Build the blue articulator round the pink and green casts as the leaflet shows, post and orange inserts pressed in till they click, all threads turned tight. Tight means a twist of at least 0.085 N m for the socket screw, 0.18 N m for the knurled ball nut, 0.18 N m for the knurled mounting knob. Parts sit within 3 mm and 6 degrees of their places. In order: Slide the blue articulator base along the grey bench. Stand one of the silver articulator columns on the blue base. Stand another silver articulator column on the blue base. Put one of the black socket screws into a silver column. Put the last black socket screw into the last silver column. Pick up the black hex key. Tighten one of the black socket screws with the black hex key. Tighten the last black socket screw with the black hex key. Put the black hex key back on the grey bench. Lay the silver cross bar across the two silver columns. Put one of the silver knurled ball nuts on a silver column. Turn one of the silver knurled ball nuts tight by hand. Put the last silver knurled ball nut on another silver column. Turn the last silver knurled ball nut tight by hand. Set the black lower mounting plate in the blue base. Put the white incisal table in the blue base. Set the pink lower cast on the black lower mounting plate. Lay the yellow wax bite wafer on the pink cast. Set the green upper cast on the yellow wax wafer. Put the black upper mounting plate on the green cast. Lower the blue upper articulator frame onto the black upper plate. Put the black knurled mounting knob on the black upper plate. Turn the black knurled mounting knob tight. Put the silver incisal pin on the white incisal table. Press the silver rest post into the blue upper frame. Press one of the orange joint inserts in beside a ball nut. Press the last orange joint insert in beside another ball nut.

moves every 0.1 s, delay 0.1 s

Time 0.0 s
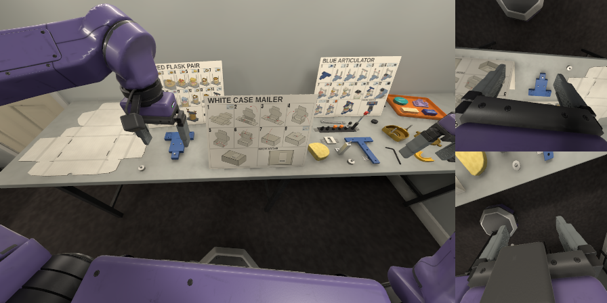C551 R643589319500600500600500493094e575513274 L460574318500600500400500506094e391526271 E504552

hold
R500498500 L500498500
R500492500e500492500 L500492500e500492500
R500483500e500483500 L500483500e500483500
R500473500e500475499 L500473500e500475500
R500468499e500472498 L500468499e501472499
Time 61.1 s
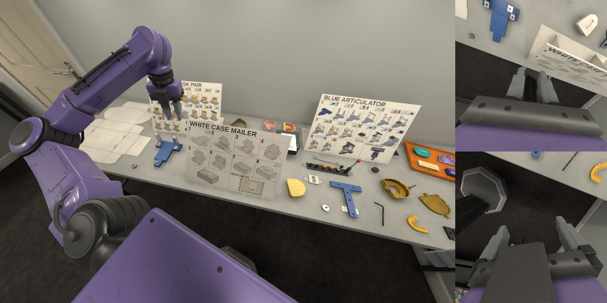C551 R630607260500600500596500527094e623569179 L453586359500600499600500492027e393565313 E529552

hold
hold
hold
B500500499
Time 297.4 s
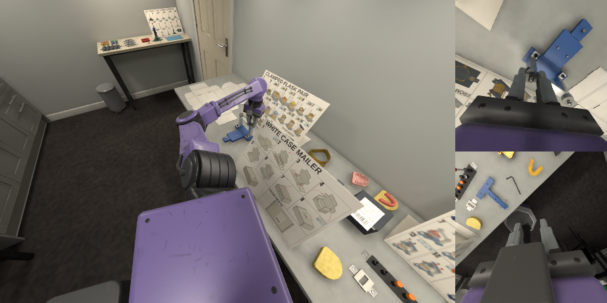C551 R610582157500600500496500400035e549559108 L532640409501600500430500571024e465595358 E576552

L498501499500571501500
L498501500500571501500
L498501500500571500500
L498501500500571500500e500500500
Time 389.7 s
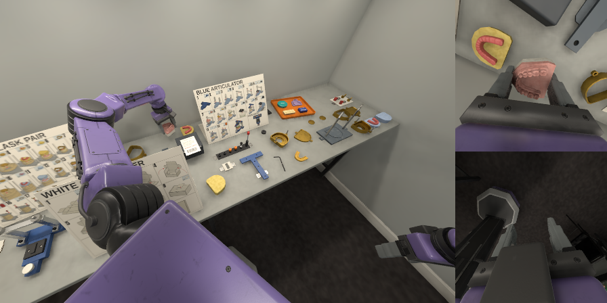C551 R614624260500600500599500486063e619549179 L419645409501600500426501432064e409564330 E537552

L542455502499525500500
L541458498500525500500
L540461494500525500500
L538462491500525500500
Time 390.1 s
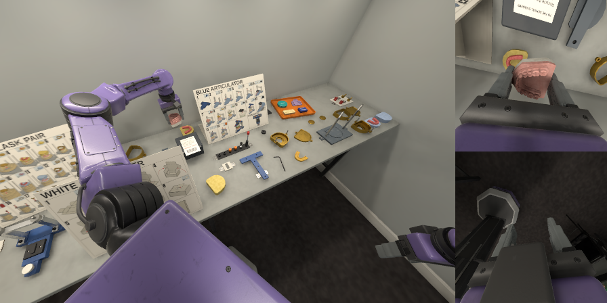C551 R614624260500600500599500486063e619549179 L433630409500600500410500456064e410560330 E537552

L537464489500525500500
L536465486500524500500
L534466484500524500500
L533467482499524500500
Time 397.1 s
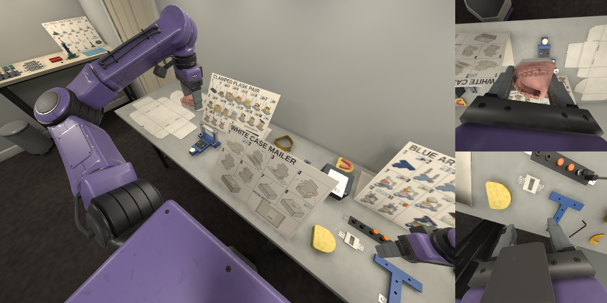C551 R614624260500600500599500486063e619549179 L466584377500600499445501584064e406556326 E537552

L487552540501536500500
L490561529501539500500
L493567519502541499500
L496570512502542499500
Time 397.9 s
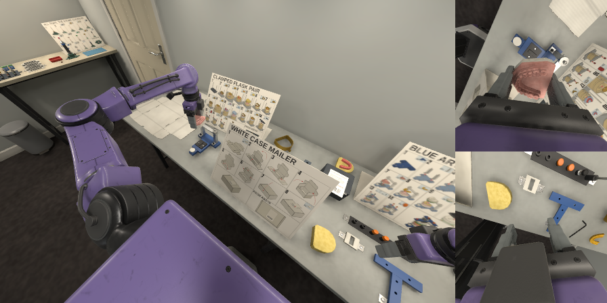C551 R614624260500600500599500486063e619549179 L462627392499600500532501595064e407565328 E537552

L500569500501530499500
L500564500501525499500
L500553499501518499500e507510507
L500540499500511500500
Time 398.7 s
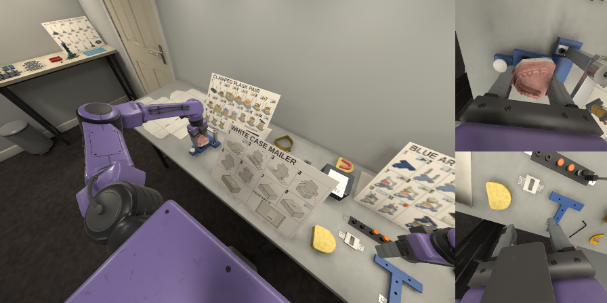C551 R614624260500600500599500486063e619549179 L462655392500600500564500577064e411569332 E537552

hold
hold
L500501500
L500503500500499500500
L499505500
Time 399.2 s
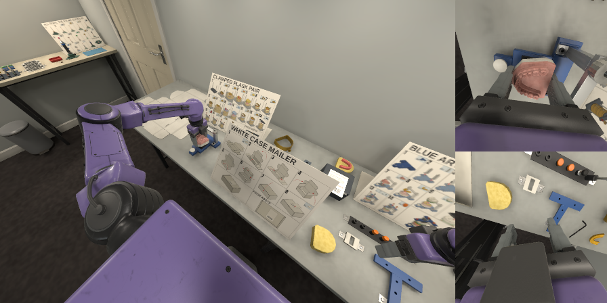C551 R614624260500600500599500486063e619549179 L462655392500600500564500577064e412570332 E537552

L499506500
L499507500
L500507499
L500506499
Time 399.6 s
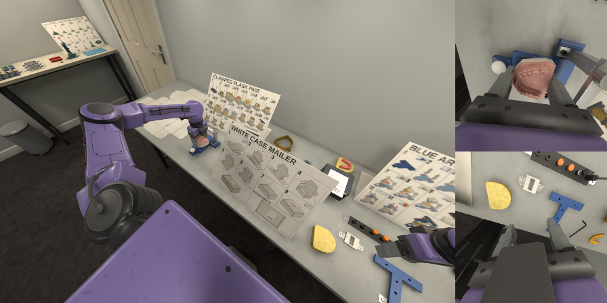C551 R614624260500600500599500486063e619549179 L461658392500600500563500577064e412570332 E537552

hold
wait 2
L500500500
hold
hold
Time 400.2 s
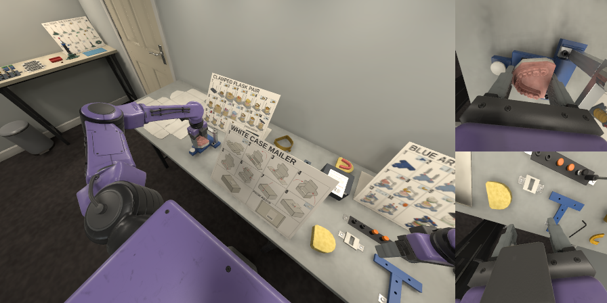C551 R614624260500600500599500486063e619549179 L461658392500600500563500577064e412570333 E537552

hold
hold
hold
L500500500500500500510
L500500500500500500509
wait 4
E497500
E484500
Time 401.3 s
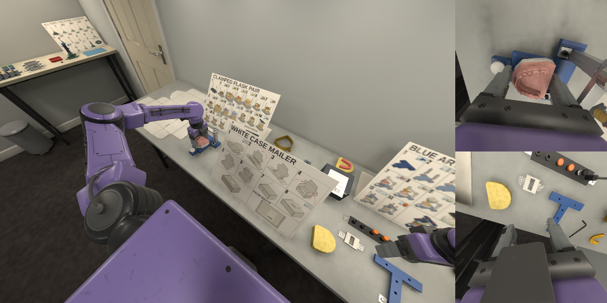C551 R614624260500600500599500486063e619549179 L461658392500600500563500577073e412570333 E537552

E461500
E431500
E400500
E373500
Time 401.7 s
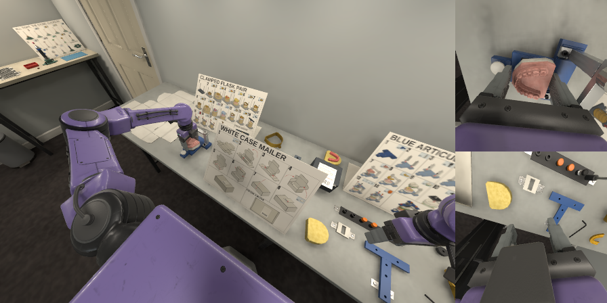C551 R607624279500600500600500502063e626549199 L436658383500600500550500587073e397570317 E527552

E350500
E334500
E324500
E321500
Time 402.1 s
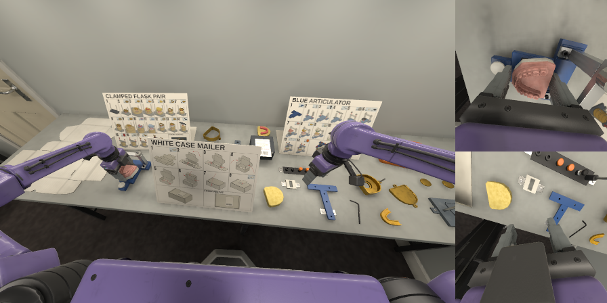C551 R562624331500600500581500558063e622549276 L361658320500600500492500600073e367570244 E493552

E326500
E338500
E358500
E383500
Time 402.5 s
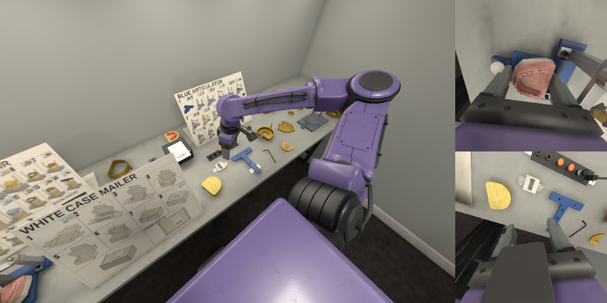C551 R483624348500600500524500597063e564549345 L337658209500600500429500571073e392570154 E452552

E412500
E445500
hold
hold
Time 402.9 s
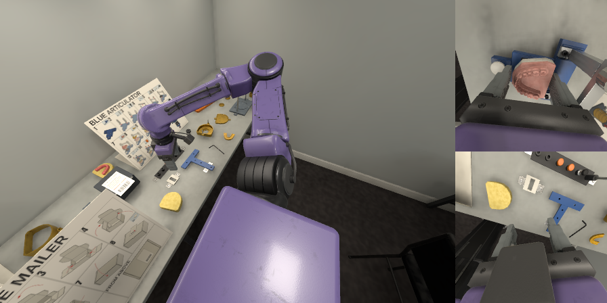C551 R443624334500600500488500599063e520549361 L356658153500600500409500541073e426570121 E431552

hold
hold
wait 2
R505501508500503500500 L500491500
R512503518500507500466 L500482500
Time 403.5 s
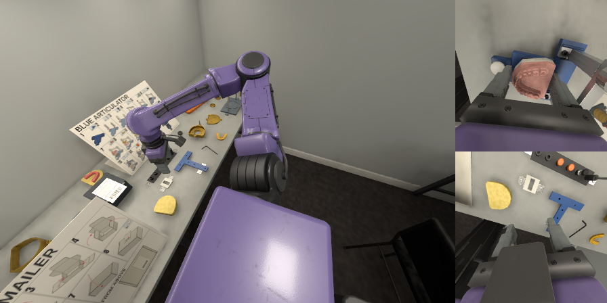C551 R441624333500600500485500599063e518549361 L358658149500600500408500539073e429570119 E430552

R521506532500514500500 L500473501
R528509542500520500500e544561506 L502468502500501500500
R533512549500527500500e548582500 L508463505500506500500
R535513553500532500500e546586492 L514459509500512500500
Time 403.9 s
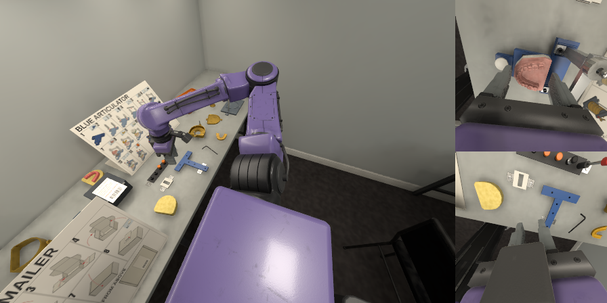C551 R447626343499600500502500600029e531567363 L358650150500600500408500539073e432569117 E430552

R537513555500536499500e539574484 L520459514500518500500
R538513555501539499500 L524463517500521500500
R538513555501541499500 L527467518500522500500
R537513554501543499500 L528470519500523499500
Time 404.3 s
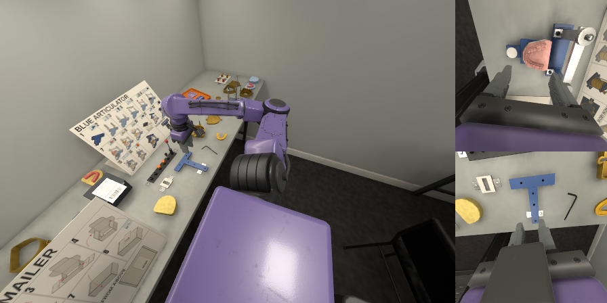C551 R459630361499600499542501591029e544589357 L365636154499600500417499556073e438570113 E430552

R536513554500543499500e518519485 L529471519500523499500
R535513553500543499500e515515487 L529471520500523499500
R535513553500543499500e511513489 L531471521500522499500
R535514553501543499500e509509491 L531471522500521499500
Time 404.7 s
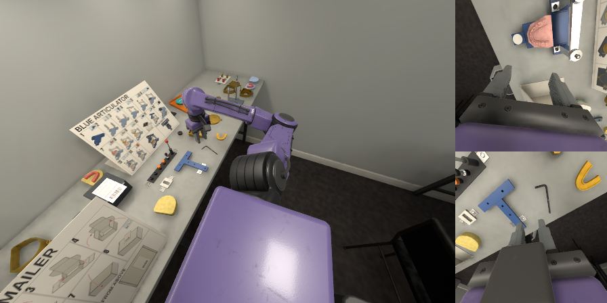C551 R470635379499600499580501560029e549596352 L374626161499600500435499576073e443571110 E430552

R536515554501542499500e506506494 L527475519500516499500
R536516554501541499500e504504496 L522480515500512499500
R536518554500539499500e500503499 L513488509
R535520553500537500500e497502501
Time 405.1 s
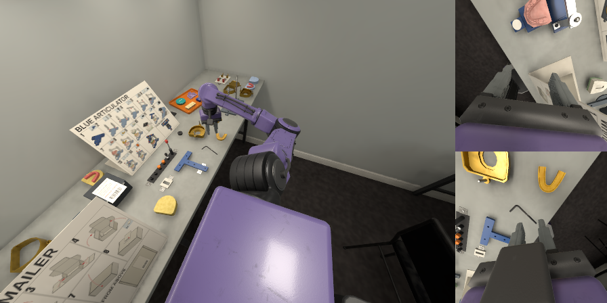C551 R482640397500600499599500516029e551597350 L383618167499600500450500587073e444572110 E430552

R532526549501532500500e495502502
R527530542501527500500e494503502 L500500500500500500500
R519531529501520499500e494503502
R510526517501513500500e495505501
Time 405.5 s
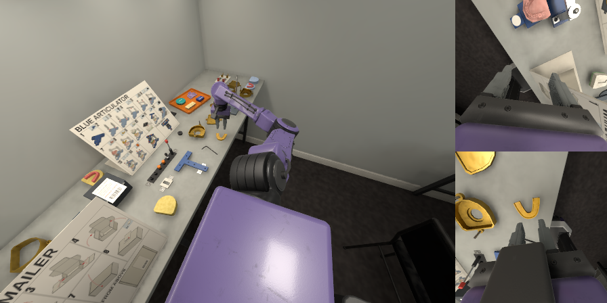C551 R492649413500600499598500480029e549598351 L384617167500600500451500587073e445572110 E430552

R504517507502507500500
hold
hold
hold
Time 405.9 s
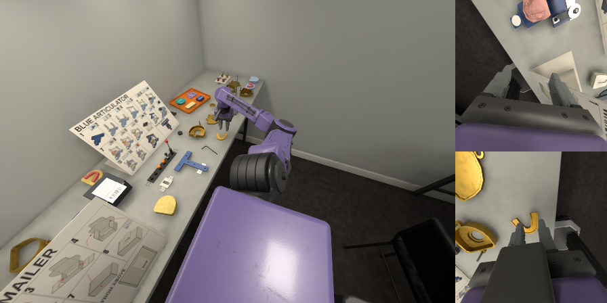C551 R494654415500600500596500471029e548599351 L384617167500600500451500587073e445572110 E430552

hold
R502509501
R504518501500499500500
R506527501
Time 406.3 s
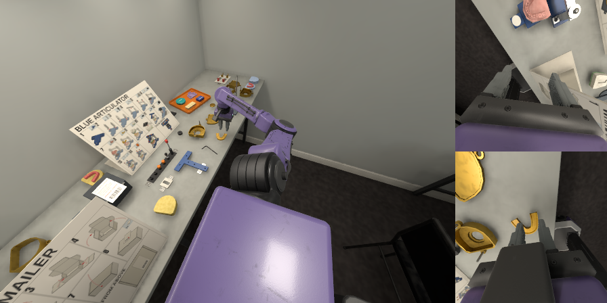C551 R494656416500600500596500471029e548599351 L384617167500600500451500587073e445572110 E430552

R505528501e497508498
R503525501e497506499
R501520500500500500500e497503500
R500512500e499499501
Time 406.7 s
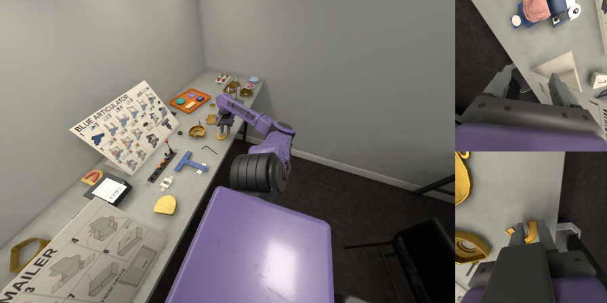C551 R496665416500600500596500472029e547601350 L384617167500600500451500587073e444572110 E430552

hold
hold
hold
R500500500500500500497
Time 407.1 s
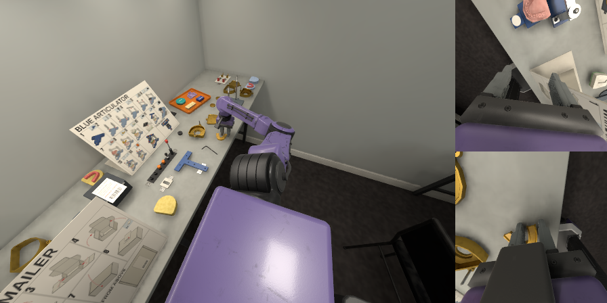C551 R496667416500600500596500472029e547601351 L384617167500600500451500587073e445572110 E430552

hold
R500500500500500500497
hold
R500499500500500500497
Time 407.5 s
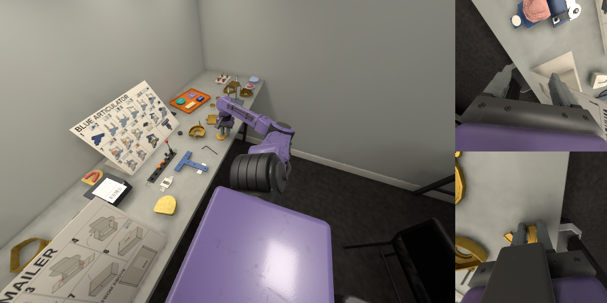C551 R496667416500600500596500472023e547601351 L384617167500600500451500587073e445572110 E430552

hold
R500500500500500500497
hold
hold
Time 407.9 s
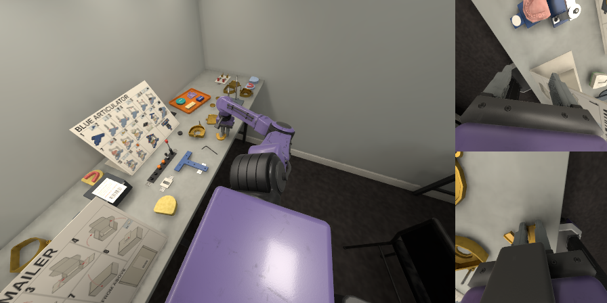C551 R496667416500600500596500472018e547601351 L384617167500600500451500587073e445572110 E430552

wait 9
R500489499500498500500
R500476499500496500500
R497457496500492500500e507491500
R493445491500487500500e506490501
R487438483500482500500e506490501
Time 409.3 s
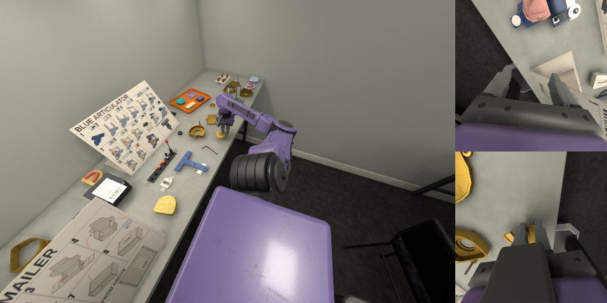C551 R495658415500600500597500477018e549599350 L384617167500600500451500587073e444572109 E430552

R482439476500479499500e505487503
R478443470499477499500e503486504
R476448467499476499500
R475453466499475500500 L500500500
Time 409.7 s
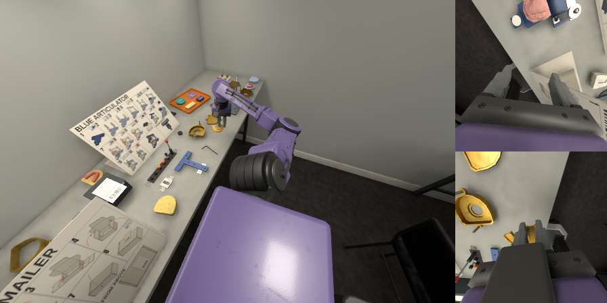C551 R490638408500600501600500501018e551595351 L384617167500600500451500587073e444572110 E430552

R475457466499475500500
R474459466499475500500
R474461466499475499500
R474462466499475499500
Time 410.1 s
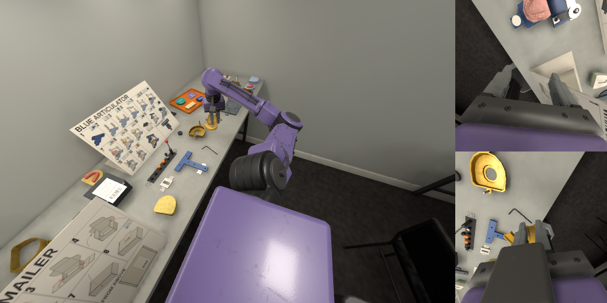C551 R481624396500600501596500530018e550589354 L384617167500600500451500587073e444572110 E430552

R474463465499475500500
R474463465499476500500
R473462464500476500500
R472461463500476500500
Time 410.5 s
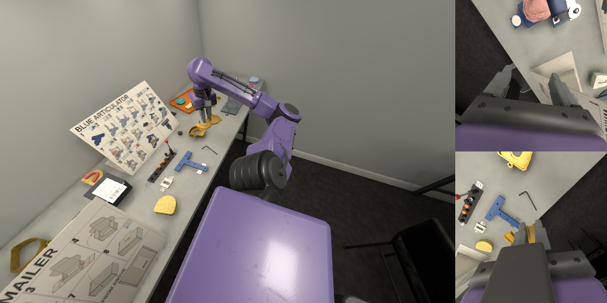C551 R473611385500600500583500555018e546582357 L384617167500600500451500587073e445572110 E430552

R471460461499475500500
R470459459499475500500
R468457457499476500500
R468457457500479500500
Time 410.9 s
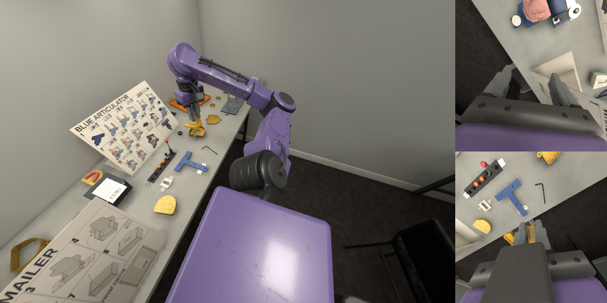C551 R463597372500600500564500577018e539573361 L384617167500600500451500587073e445572110 E430552

R469459458500482500500
R475466466500486500500
R481475475499490500500
R490485486
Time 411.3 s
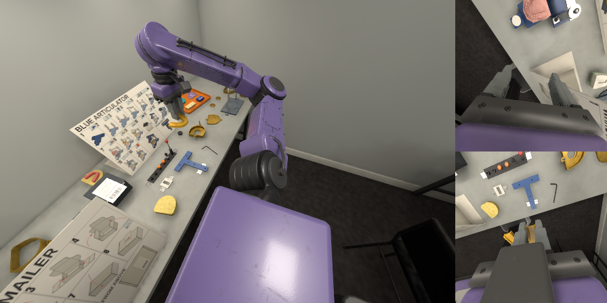C551 R454586359500600501548499588018e531565363 L384618167500600500451500587073e445572110 E430552

hold
hold
hold
hold
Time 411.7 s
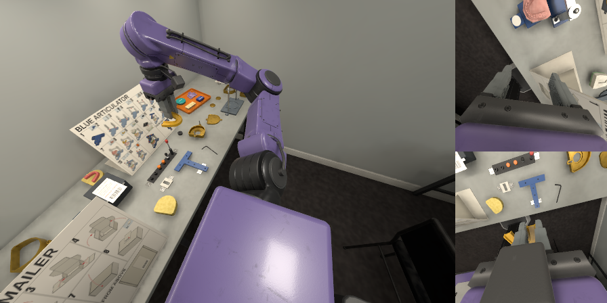C551 R451582356500600500544500590018e527562363 L384617167500600500451500587073e445572110 E430552

hold
B500500504
B499500510
L500500500 B498500518
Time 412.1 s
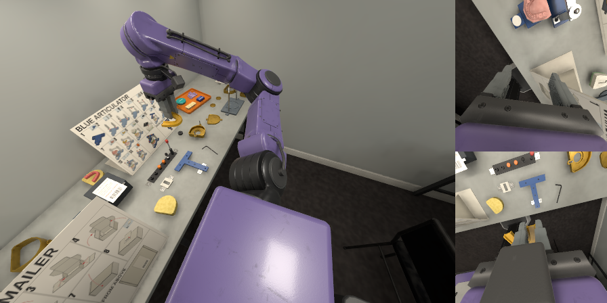C551 R451582356500600500544500590018e528562363 L384617167500600500451500587073e445572109 E430552

R500500499 B497500525
B496500533
R499500498 L500500498 B495500540
B494500547
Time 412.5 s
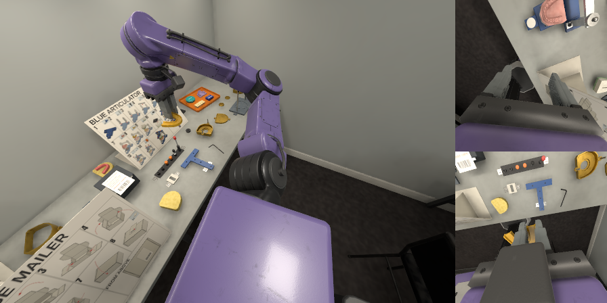C551 R451582356500600500544500590018e528562363 L384618167500600500451500587073e445572110 E430552

L501500499 B494500553
L501500499 B493500560
R499499500 B493500566
B492499571
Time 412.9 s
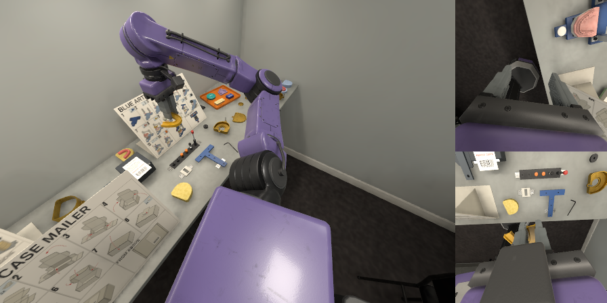C551 R451582356500600500544500590018e527561363 L384618167500600500451500587073e445572109 E430552

B491499575
B491499579
B491499582
B490499586
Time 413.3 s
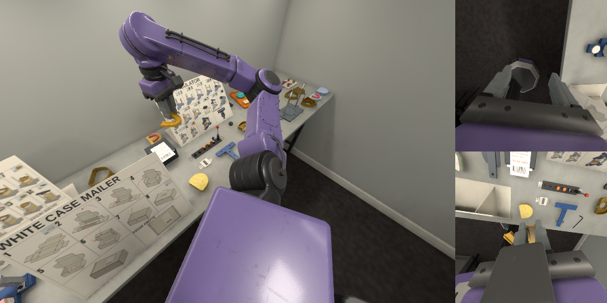C551 R451582356500600500544500590018e527561363 L384618167500600500451500587073e445572110 E430552

B489499588
R500500499 L501500499 B489499590
B490499591
B490499592
